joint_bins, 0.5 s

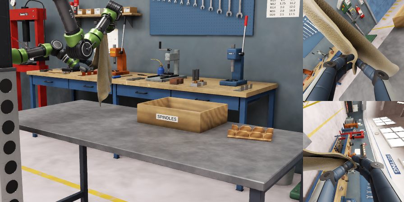R joints -3 19 115 36 -102 -38, 620 -9 500, 50 86 -11, 5 9 99, 0, tips 0 -7 145, 12 4 147, -12 5 148. L joints -10 -8 109 35 -67 10, 577 53 266, 90 -33 -28, -42 -56 -71, 1, tips 0 12 147, 12 -6 148, -12 -6 148. Torso joints 839. Base. Camera -1070 -1598 458, 80 58 -17, 59 -81 0

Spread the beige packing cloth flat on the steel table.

128 128 128 128 128 128 1 128 128 128 128 128 128 128 128 128 128 128 128 128 128 128 0 128 115 121 128 138 123 128 138 123 128 128 128 128
